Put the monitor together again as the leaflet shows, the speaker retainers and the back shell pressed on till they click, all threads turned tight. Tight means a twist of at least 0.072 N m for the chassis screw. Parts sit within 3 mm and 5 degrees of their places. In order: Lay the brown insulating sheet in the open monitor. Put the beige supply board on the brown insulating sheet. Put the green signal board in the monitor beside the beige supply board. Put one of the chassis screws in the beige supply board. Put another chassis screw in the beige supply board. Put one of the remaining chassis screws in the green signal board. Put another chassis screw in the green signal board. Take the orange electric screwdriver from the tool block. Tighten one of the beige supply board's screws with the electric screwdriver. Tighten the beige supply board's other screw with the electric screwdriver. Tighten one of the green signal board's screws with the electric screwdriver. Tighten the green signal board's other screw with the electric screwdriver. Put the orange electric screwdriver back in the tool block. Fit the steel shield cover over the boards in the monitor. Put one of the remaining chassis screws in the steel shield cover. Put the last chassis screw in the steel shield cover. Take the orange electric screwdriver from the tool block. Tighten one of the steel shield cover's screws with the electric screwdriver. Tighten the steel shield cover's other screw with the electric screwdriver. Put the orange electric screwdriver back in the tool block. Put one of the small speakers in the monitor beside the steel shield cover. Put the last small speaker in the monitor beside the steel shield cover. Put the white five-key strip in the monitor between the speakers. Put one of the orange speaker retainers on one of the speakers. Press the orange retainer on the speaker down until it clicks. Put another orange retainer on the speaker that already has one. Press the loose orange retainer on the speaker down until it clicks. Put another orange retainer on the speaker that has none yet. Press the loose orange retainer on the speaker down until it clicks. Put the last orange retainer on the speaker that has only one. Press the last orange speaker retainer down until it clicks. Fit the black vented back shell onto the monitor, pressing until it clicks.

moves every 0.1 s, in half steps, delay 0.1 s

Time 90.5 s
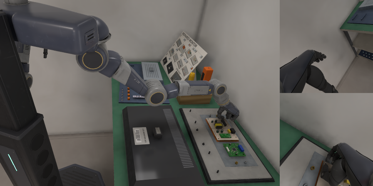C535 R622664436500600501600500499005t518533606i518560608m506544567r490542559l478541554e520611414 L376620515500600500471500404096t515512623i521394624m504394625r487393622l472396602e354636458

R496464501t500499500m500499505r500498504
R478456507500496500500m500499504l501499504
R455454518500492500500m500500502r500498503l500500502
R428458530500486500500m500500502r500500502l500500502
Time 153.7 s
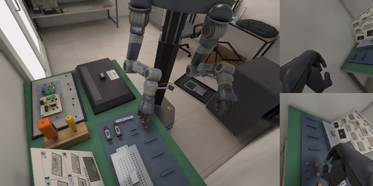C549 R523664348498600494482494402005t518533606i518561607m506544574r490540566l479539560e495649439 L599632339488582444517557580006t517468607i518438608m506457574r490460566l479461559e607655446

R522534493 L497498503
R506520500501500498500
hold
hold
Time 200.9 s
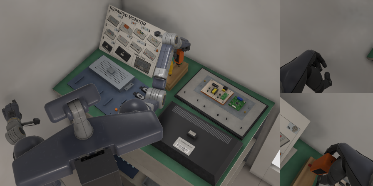C554 R542867578502600500561499580065t515507624i523586626m506587625r490540566l478539560e507852490 L334861483478582553531557424006t517468607i518438608m506457574r490460566l479461559e389884390

hold
hold
Rt500504500i501497500m500496500
Rt500505500i501496500m500495500
Ri500496500m500495500
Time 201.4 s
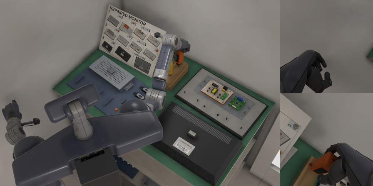C554 R541868578502600501561499580062t515508624i524585626m506585626r490540566l478539560e506853489 L334861483478582553531557424006t517468607i518438608m506457574r490460566l479461559e389884390

Rt500504500i500496500m500495500
Rt500504500i500495500m500495500
Rt500504500i500495500m500495500
Rt500504500i500495500m500495500
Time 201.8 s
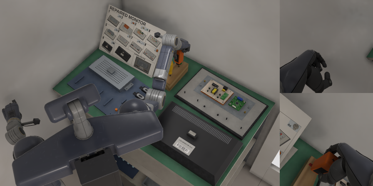C554 R541868578502600501561499580050t515514624i524579626m506578626r490540566l478539560e506853489 L334861483478582553531557424006t517468607i518438608m506457574r490460566l479461559e389884390

Rt500504500i500494500m500495500
Rt500504500i500494500m500494500
Rt500504500i500494500m500494500
Rt500504500i500499500m500499500
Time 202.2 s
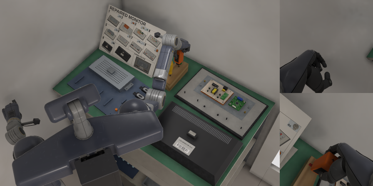C554 R541868578502600501561499580041t515518625i524573626m506573626r490540566l478539560e506853489 L334861483478582553531557424006t517468607i518438608m506457574r490460566l479461559e389884390

Rt500507499i499496499m500496499r500500499l500500499
Rt501523495i499489497m500490496r500500497l500500497
Rt503536488i498481495m499482493l501500497
Rt504539486i498480494m499481492r500500497
Rt504539486i497479494m499480493r500500497l501501497
hold
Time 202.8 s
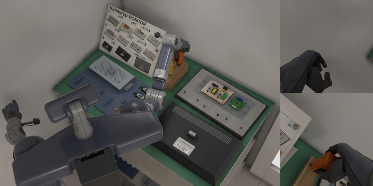C554 R541868578501600501561499580036t515520624i524571625m506571625r490540563l479539557e506853489 L334861483478582553531557424006t517468607i518438608m506457574r490460566l479461559e389884390

Ri498478494r500500497
Rm499480492r500500497l500500498
R499494498
R499482498t504539485r500501497l500500498
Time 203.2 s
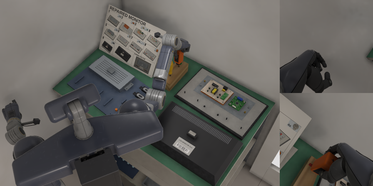C554 R541868578501600501561499580036t515520625i524571626m506571625r490540560l479540554e506853489 L334861483478582553531557424006t517468607i518438608m506457574r490460566l479461559e389884390

R498464496
R498434496
R498416496r500501498l500501499
R502416495
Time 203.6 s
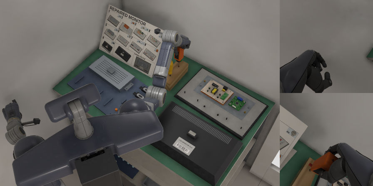C554 R541859578501600501561499579036t515520624i524571626m506571625r490541558l479540552e507850491 L334861483478582553531557424006t517468607i518438608m506457574r490460566l479461559e389884390

R513432489500502500500
R541448480500506500500
R568460470500508500500t503539485r499501499l500501499
R586474461500510500500
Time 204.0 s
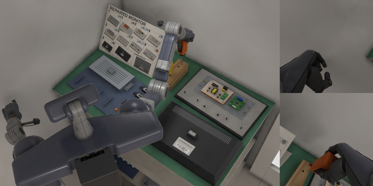C554 R548846576502600501563499578036t515520624i524571626m506571625r490542556l478541552e510842495 L334861483478582553532557424006t517468607i518438608m506457574r490460566l479461559e389884390

R593486457501510502500
R595492457501510502500
R593496457500512500500
R591504458500512500500
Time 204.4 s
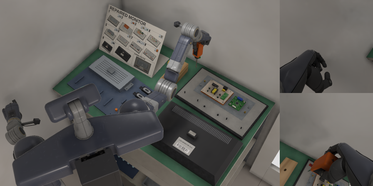C554 R568844567500600500569500573036t515520624i524571626m506571625r489543556l478542551e519838492 L334861483478582553531557424006t517468607i518438608m506457574r490460566l479461559e389884390

R587516460500512500500
R577534465500512500500
R559548471500510500500
R533546482
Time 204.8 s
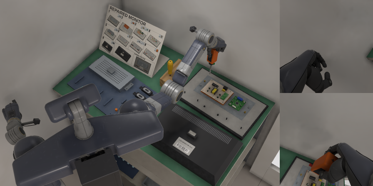C554 R586850560500600500575500566036t515520624i524571626m506571625r489543556l478542551e526837489 L334861483478582553531557424006t517468607i518438608m506457574r490460566l479461559e389884390

R511534490
R500514496
hold
R498494496502502499500
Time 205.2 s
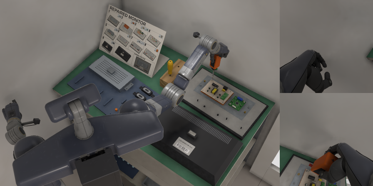C554 R589858558500600500576500565036t515520624i524571626m506571625r489543556l478542551e527840486 L334861483478582553532557424006t517468607i518438608m506457574r490460566l479461559e389884390

hold
R499494498500500500500
hold
R498494496
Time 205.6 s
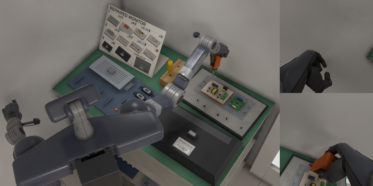C554 R589857558500600500576500565036t515520624i524571626m506571625r489543556l478542551e527840486 L334861483478582553531557424006t517468607i518438608m506457574r490460566l479461559e389884390

hold
R500502496503500501500
R500506496505500502500
R500508496
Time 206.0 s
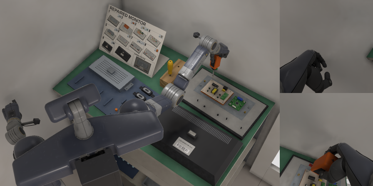C554 R590858558499600501576500565036t515520624i524571626m506571625r489543556l478542551e527841486 L334861483478582553531557424006t517468607i518438608m506457574r490460566l479461559e389884390

R500508496t505539485i497479493
hold
hold
R498494496
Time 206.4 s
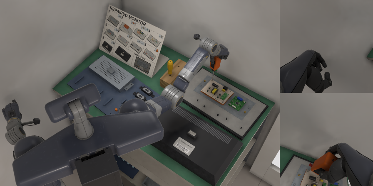C554 R590860558499600502576500565036t515520624i523571626m505571625r489543556l478542551e526842485 L334861483478582553531557424006t517468607i518438608m506457574r490460566l479461559e389884390

hold
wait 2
R498498496
R498504496
R498508496
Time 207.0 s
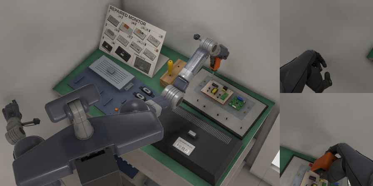C554 R590861558499600502576500565036t515520624i523571626m505571625r489543556l478542551e526843485 L334861483478582553531557424006t517468607i518438608m506457574r490460566l479461559e389884390

R498508496
R498512496
R498516496
R498518496
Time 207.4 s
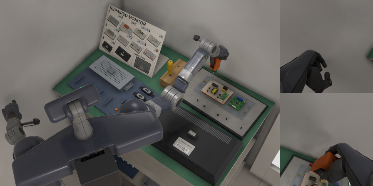C554 R590862558500600503576498565036t515520624i523571625m505570625r489543556l478542551e526843485 L334861483478582553532557424006t517468607i518438608m506457574r490460566l479461559e389884390

R499520498
R499522498
R498524496
hold
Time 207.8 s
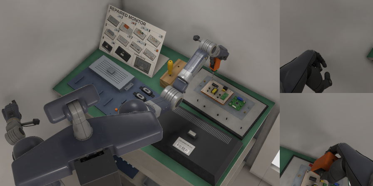C554 R590862558500600503576498565036t515520624i523570625m505570625r489543556l478542551e526844485 L334861482478582553532557424006t517468607i518438608m506457574r490460566l479461559e389884390

Rm500482493
R501524497
R501526497
hold
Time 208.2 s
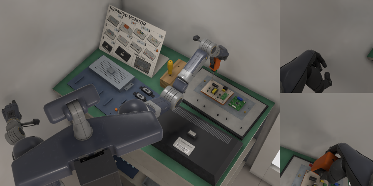C554 R590862558500600503576498565036t515520624i523570625m506570625r489543556l478542551e526844485 L334861482478582553532557424006t517468607i518438608m506457574r490460566l479461559e389884390

R498524496
hold
hold
R500524496
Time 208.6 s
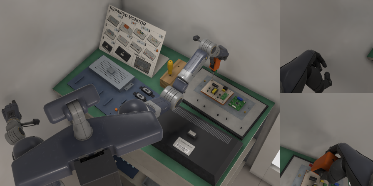C554 R590862558500600503576498565036t515520624i523570625m506570625r489543556l478542551e526844485 L334861483478582553532557424006t517468607i518438608m506457574r490460566l479461559e389884390

hold
R500524496
hold
hold
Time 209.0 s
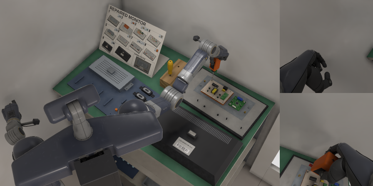C554 R590862558500600503576498565036t515520624i523570625m506570625r489543556l478542551e526844485 L334861482478582553532557424006t517468607i518438608m506457574r490460566l479461559e389884390

R498524496
hold
R500524496
R500526496
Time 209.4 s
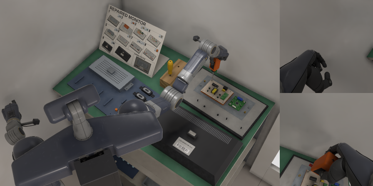C554 R590863558500600503576498565036t515520624i523570625m506570625r489543556l478542551e526844485 L334861482478582553532557424006t517468607i518438608m506457574r490460566l479461559e389884390

hold
hold
hold
hold
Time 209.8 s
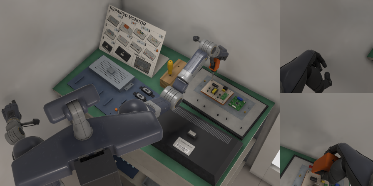C554 R589863559499600504575498566035t509520624i524568625m507571625r489544555l478542551e526844485 L334861483478582553532557424006t517468607i518438608m506457574r490460566l479461559e389884390

Rt512540486i497483495m498480493
hold
R503520492t514540486
R503514492
R504510494
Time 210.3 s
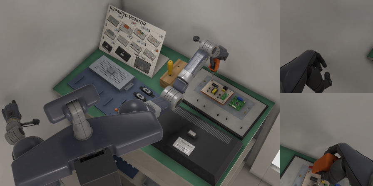C554 R589863559499600504575499567035t509519624i525568625m508571625r489543555l478542551e526844485 L334861483478582553532557424006t517468607i518438608m506457574r490460566l479461559e389884390

R502504495t515541485
R501500493
hold
Rt516541485i496482494
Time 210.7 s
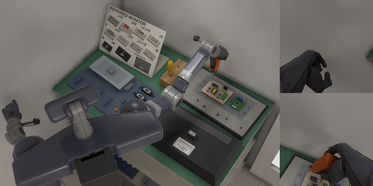C554 R589863559498600503575499567036t510519624i525568625m508571625r489543556l478542551e526844485 L334861483478582553531557424006t517468607i518438608m506457574r490460566l479461559e389885390

hold
Rt517541484
R501502493499504498500t517535489i497485496m498483494r501500500
R502502495497500499500t517526493i497490497m498487496
R502500495497492499500t514521496i498492498m498489497
R502502495496486497500t512517497i498493498m498491498
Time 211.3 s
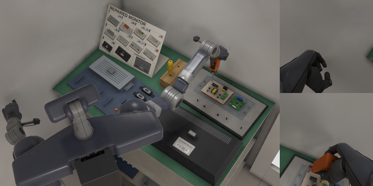C554 R589863558499600503573499568036t511519624i524569625m508571625r490543556l478542551e526844484 L334861483478582553532557424006t517468607i518438608m506457574r490460566l479461559e389884390

R500502496496482497500t510515498i498494499m498492498
R500502496495480498500t508513498i499495499m498494498
R500502496496482500500t506511499i499495499
R500502496497486499500t504510499i499495499m499495499
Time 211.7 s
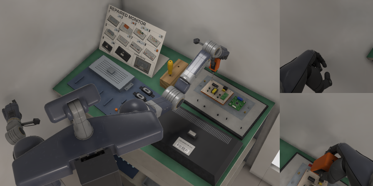C554 R590863558500600501562499578038t515518624i523570626m506571625r490543556l478542551e528843484 L334861483478582553531557424006t517468607i518438608m506457574r490460566l479461559e389884390

R498500496499492498500m500496499
Rt502509499i500495499r500500501l501499501
Rm500497499
Ri500496499
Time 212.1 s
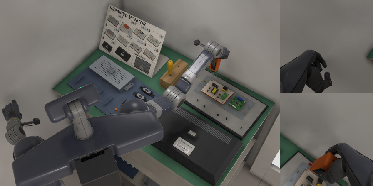C554 R590863558501600500557500582038t517518625i524571625m506570625r490543556l478541551e528842484 L334861483478582553531557424006t517468607i518438608m506457574r490460566l479461559e389884390

Rt501508499r500499501l500500501
Rt501518496i499492498m500493498r500499502l500500502
Rt502531491i498485496m500487495
R498500496498498501500t503541485i498479494m499482493l501500500
R498500496498496501500m499481493r500501499
R498498496500494500500l500500498
R498496496500494500500r500501498l500501499
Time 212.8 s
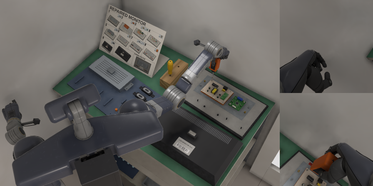C554 R590863558501600499556500583036t517520624i524571625m505570625r490542558l479541553e528842484 L334861483478582553531557424006t517468607i518438608m506457574r490460566l479461559e389884390

R499496498500494500500
R499496498500492500500
R498494496500492500500
R498492496500494500500
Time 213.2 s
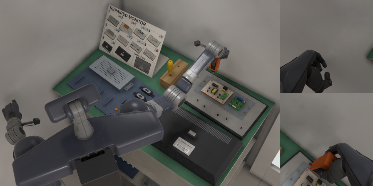C554 R590863558501600499551500586036t517520624i524571625m506570625r490543556l478542551e529842483 L334861483478582553531557424006t517468607i518438608m506457574r490460566l479461559e389884390

R498488496500496500500
R498480496500496500500t501539485l500500499
R498478496
hold
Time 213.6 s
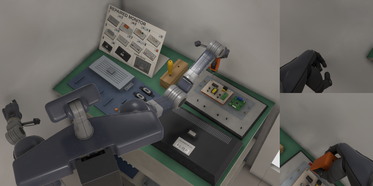C554 R590861558501600499548500588036t517520624i524571625m506570625r490543556l478542551e530841484 L334861483478582553531557424006t517468607i518438608m506457574r490460566l479461559e389884390

hold
hold
R500482496500502500500
R500468491500506500500
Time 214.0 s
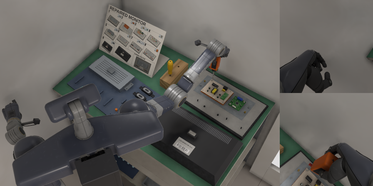C554 R590860558501600499547501588036t515520624i524571625m506571625r490543556l478542551e530840484 L334861483478582553531557424006t517468607i518438608m506457574r490460566l479461559e389884390

R503460479502516499500
R504460467502526499500
R508466456500530500500
R510474451500532500500
